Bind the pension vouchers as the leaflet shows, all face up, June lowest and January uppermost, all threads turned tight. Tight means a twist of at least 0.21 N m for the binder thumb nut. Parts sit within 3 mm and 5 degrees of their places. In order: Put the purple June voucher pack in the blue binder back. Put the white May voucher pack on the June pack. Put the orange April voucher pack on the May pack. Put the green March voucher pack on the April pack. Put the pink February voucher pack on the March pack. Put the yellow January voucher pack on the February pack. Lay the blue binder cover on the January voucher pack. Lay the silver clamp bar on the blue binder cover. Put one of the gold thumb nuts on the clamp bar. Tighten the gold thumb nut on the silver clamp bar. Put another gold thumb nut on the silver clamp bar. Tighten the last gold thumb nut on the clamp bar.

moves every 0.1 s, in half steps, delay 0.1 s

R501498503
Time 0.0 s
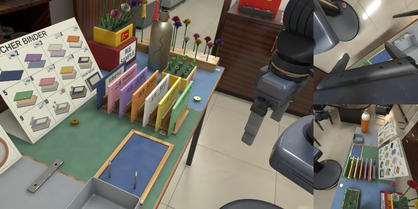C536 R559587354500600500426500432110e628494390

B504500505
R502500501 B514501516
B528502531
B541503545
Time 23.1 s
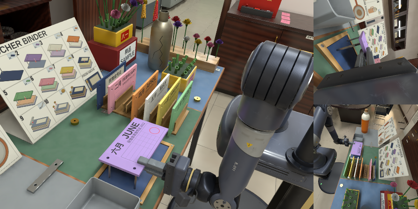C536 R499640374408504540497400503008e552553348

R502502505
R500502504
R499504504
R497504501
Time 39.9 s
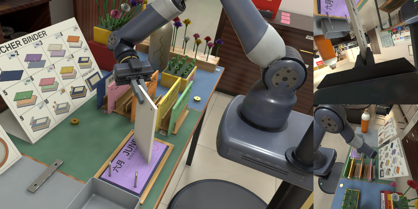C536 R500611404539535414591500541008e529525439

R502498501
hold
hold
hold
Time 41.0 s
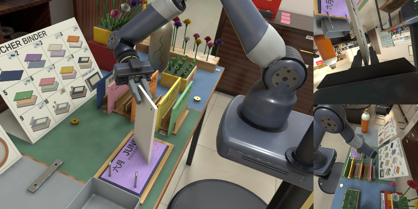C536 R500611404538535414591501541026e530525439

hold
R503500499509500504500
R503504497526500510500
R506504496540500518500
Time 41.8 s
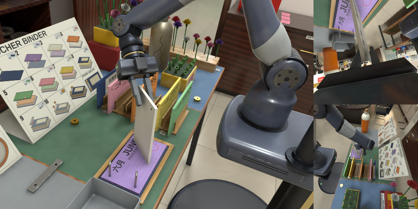C536 R500613403527575439591500541026e547508428

R504504495560500526500
R504504495558500528500
R505502498554500526500
R505500498553500523500
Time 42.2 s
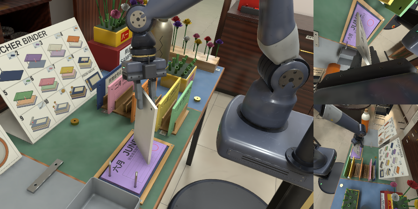C536 R501614401509597479591500541026e561500417

R503500497551500523500
R503500497547502521500
R503502497546502521500
R503502497546500521500
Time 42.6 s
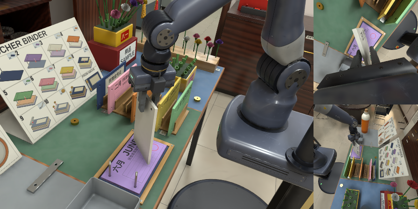C536 R502614400493598516591500541026e565499409

R505502498547500521500
R504502495551500523500
R503504493554500526500
R503502493556500527500
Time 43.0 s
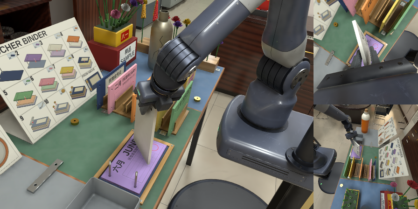C536 R502615398477583551591500541026e562503397

R506498491556500527500
R506498490558500528500
R507498488560500528500
R507500488556500527500
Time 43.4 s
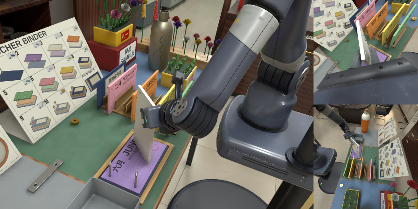C536 R504615396464547580591500541026e555516377

R507500488551500523500
R506500490544502520500
R506500490536502517500
R505500493526500510500
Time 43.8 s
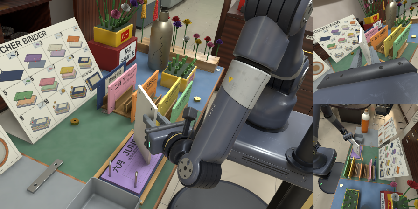C536 R505615393459509591591501541026e549533363

hold
R501500503502500501500
hold
hold
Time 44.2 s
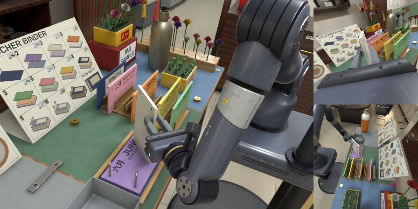C536 R505615392459500591591500541026e548536361

hold
hold
R500500504
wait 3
R499500502500500500474
hold
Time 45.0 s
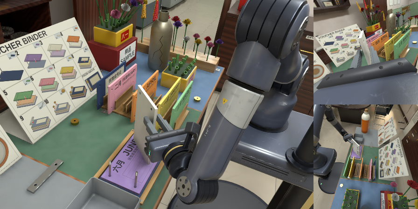C536 R505616392459500591591500541026e548536361

hold
R502498501
hold
hold
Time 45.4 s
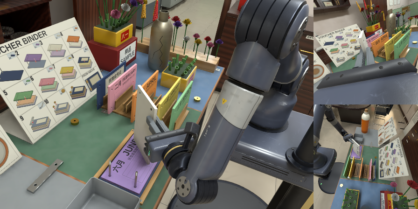C536 R505616392459500591591500541008e548536361

R502490501503498497500
R500478500512492487500
R498480495522486478500
R497496490532482470500
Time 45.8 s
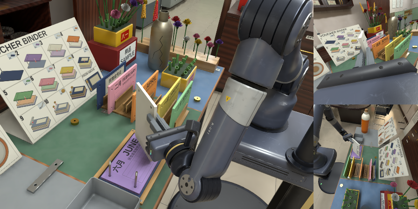C536 R505613392454497589588488546008e550534361

R495510485536480463500
R493518484539478462500
R492522482539476462500
R490524477540476460500
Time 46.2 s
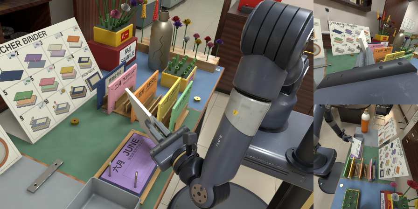C536 R503616388437488577571450550008e551540356

R489526474540478460500
R489528474540480460500
R491528475538480459500
R491528475538478459500
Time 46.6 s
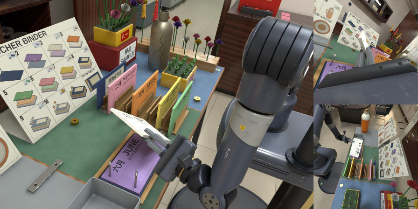C536 R500623381422490562542418539008e552544353

R494530478537478461500
R496530479537480461500
R499526482536482465500
R500524485531482471500
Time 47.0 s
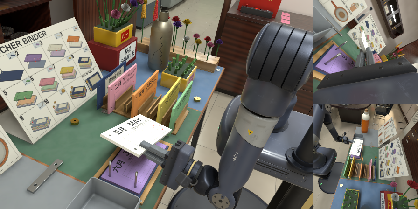C536 R499629376412499547511402518008e553545351

R500524489524486477500
R500522494519490484500
R501516498513494490500
R502508501
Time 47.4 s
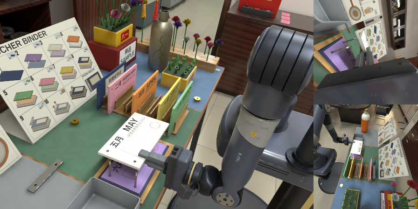C536 R499634374408505539496400503008e553547350

hold
hold
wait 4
R502500501
R504504501502498501500
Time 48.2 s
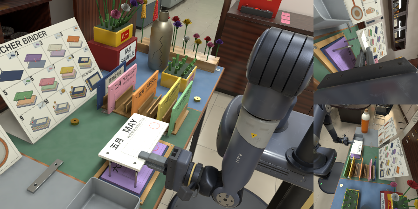C536 R499635374408505539496400503008e553547350

R504508501
R504508501
R506508502
R506508502
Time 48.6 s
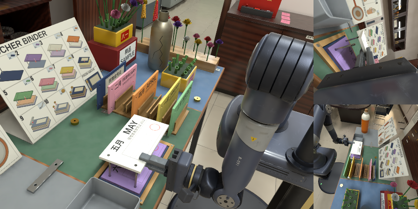C536 R500637374408505539496400502008e553549349

R504508501
R502508501
R500506500
R499506502
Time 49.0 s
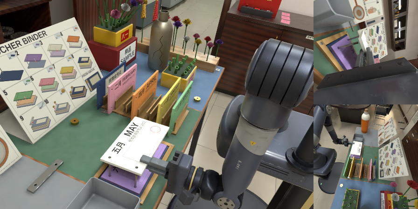C536 R501639374408505539496400503008e553552348

R499504502
R500502500502500501500
R503500499
R504500500
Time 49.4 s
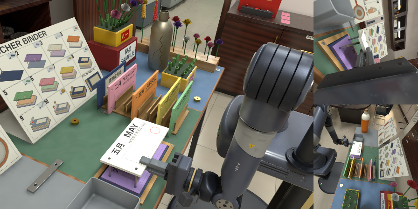C536 R501640374408504539497400502008e553553348

R503500503
R500500504
R499502504
hold
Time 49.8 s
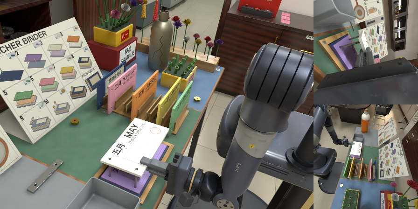C536 R501640374408504539496400502008e553553348

R497502501
R498504499
R500504500
R504504501
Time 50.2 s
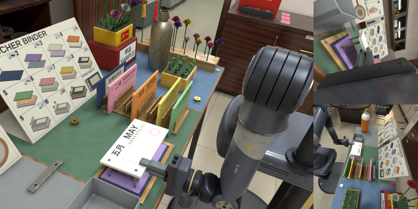C536 R500641374408504539496400502008e553554347

R503504503
R502502505
R500502504
R499504502
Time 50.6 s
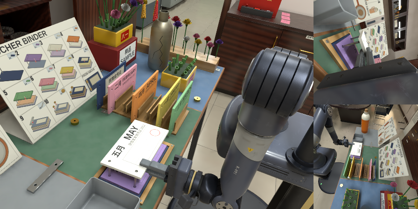C536 R501642375408504538496400502008e553555347

R500504500
R500506500
R500510500
R499510502
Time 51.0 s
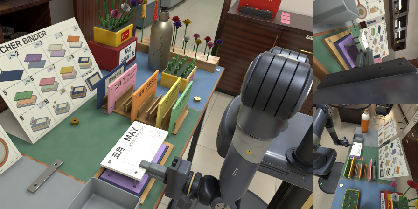C536 R501644374408504539496400502008e552557347

R501508503
R501510503
R502510501
R500510500
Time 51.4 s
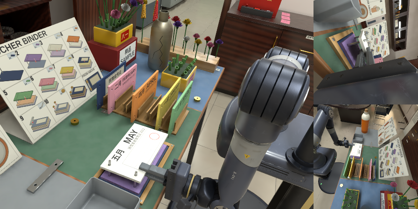C536 R501647375408504539496400502008e552560346

R499508502
R499510502
R502510501
R502510501
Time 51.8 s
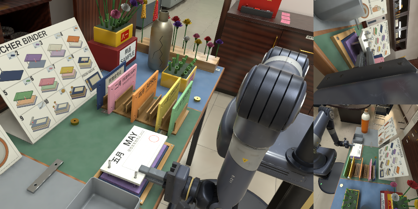C536 R501649374408504539496400502008e552562345

R499508502
R499510502
R502510501
R502510501
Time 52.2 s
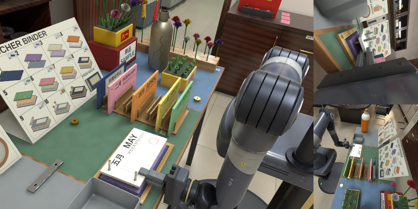C536 R501652374408504539496400502008e551565345

R499506502
R499502502
hold
hold
R501498503500500500510
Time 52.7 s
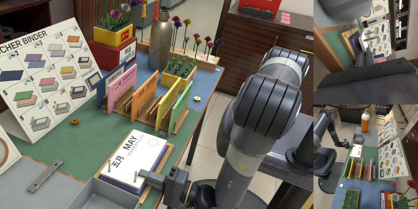C536 R501653374408504539496400502008e551566345

R501498503500500500506
hold
hold
R513500505
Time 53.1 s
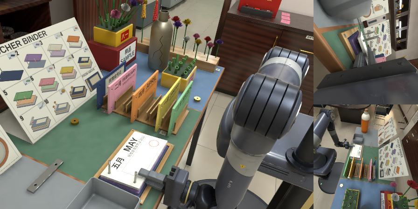C536 R501653375408504539496400502014e551566345

R535498514
R552490525495504502500
R558474534489512506500
R548462541478524511500
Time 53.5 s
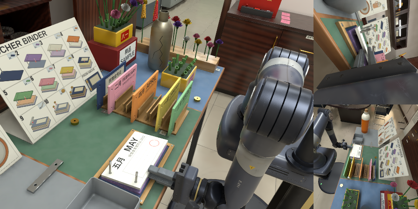C536 R510650379409504542498400506014e558564342

R531458547467536517500
R516460552461544523500
R508464555461548523500
R504468555462550524503
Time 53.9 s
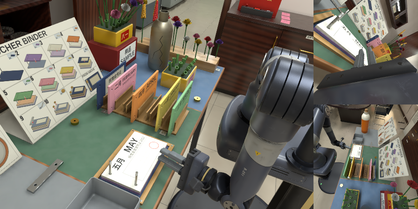C536 R515642390425506566519406530014e557553346

R502472555462550524500
R497474557462548524500
R489474558464548524500
R485476559464548524504
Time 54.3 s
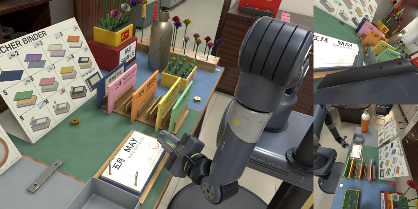C536 R514636402452517586549424542017e548541358

R481476559464548524500
R474476559463548522500
R472476560463548522500
R472476558463548522505
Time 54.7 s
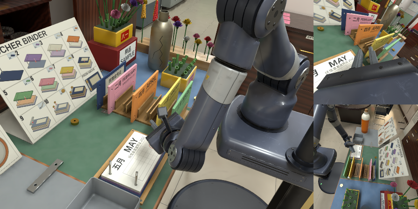C536 R508630415482537591576446537021e540528377

R474478554463548522500
R475480550463548522500
R476480549463546522500
R478482543462546524504
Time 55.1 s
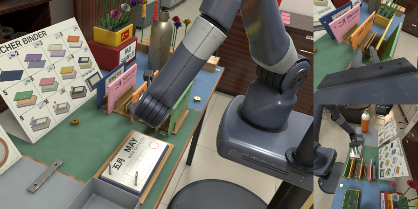C536 R503626427505560580593469517026e540518397

R478482539462546524500
R479482537462546524500
R479482537464546526500
R479484537468544526500
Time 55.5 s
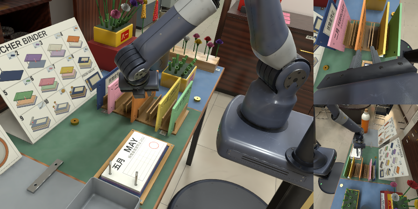C536 R497622435516582555599488489030e544510412

R481486536471542525500
R483494532475536520500
R487502527481528516500
R493508519489518511500
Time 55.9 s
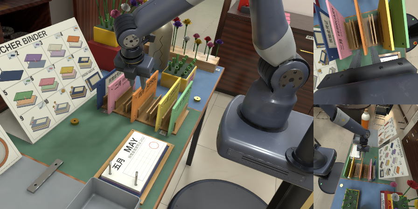C536 R493621442515593533593499463030e546508422

R498504510
hold
hold
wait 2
R504498500
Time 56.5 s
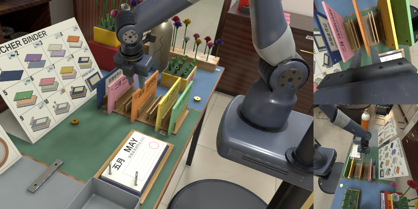C536 R493622443514594532592500460030e546508423

hold
R504500500
hold
hold
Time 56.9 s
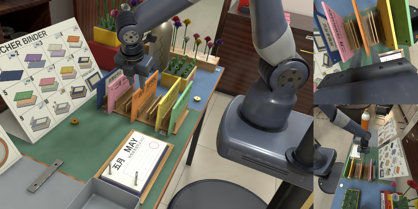C536 R493622443514594532592500460030e546508422

hold
R502524501
R502550501
R500564500
R500564500
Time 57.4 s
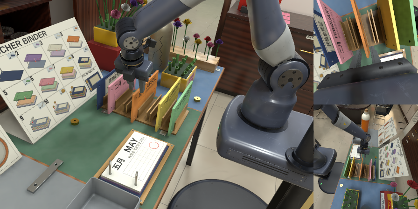C536 R493629443514594532592500460030e541512423

R502554501
R502540501499502502500
R502522501
hold
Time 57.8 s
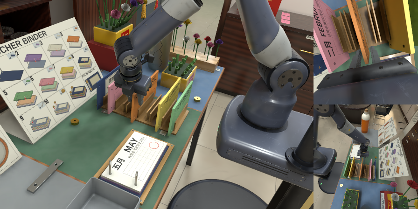C536 R493640443514594531591500459030e535517423

hold
R502498501500500500471
hold
hold
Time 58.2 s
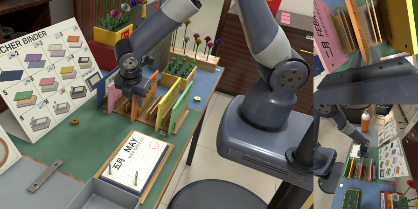C536 R493640443514594531591500459022e535517423

hold
hold
hold
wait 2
R504464501
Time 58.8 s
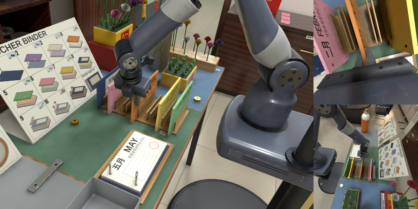C536 R493640443514594531591500459008e535517423

R506428500498500499500
R517402496493502495500
R529394488490502487500
R543390474481502484500
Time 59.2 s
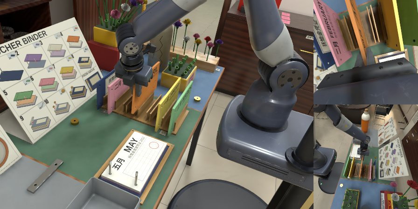C536 R495624442516595528591497459008e548507423

R547394463468500483500
R539396456457494489500
R526396450450490495500
R511406451446484500500
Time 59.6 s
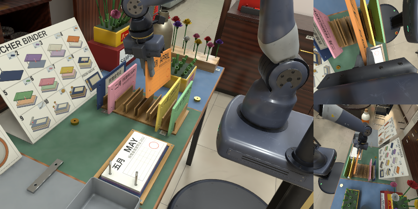C536 R504601433524597503591478464008e563499425

R500418452443478507500
R489440457444476510500
R484458459446474511500
R482482460446474511500
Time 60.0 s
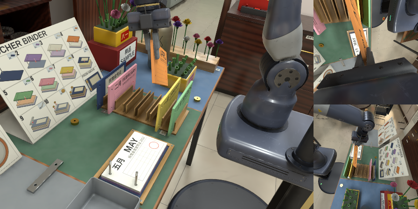C536 R503585423522592466596474491008e566498428

R482500460446474511500
R485518462446474506500
R490530461447474504500
R496542462445476504500
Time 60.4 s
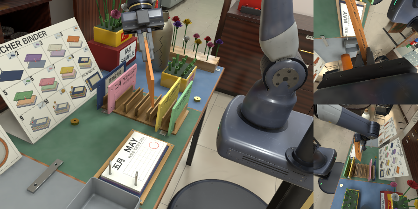C536 R499587414526573436596483520008e554504433

R500550461444480501500
R505556465449484499500
R509558471457488500500
R510556480472492500500
